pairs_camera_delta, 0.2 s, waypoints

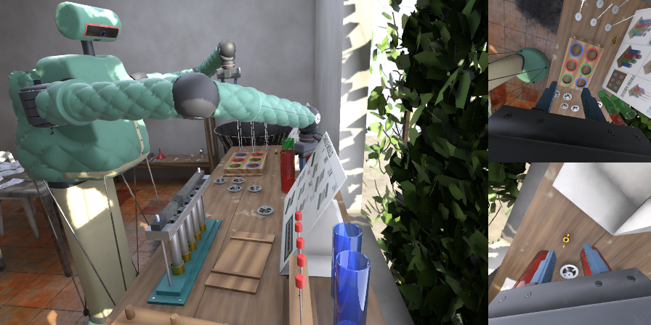R 252 31 1141, 7 94 32, -76 26 -59, 54. L -68 -343 1441, 7 94 32, 99 -3 -12, 46. Camera 510, -7 -94 -32

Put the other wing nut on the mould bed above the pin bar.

R: position x=+2 y=+31 z=+10 | L: position x=+0 y=+0 z=+0
